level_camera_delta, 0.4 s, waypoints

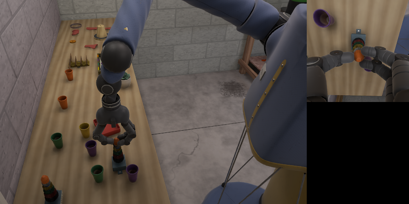R -133 681 646, 0 100 1, 99 0 17, 10, tips 0 -18 158, 15 15 161, -15 14 160. Camera 1556, 0 60 80, 100 -1 0

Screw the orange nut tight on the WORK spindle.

R501499501499586501490t500517490i500485491m500487493
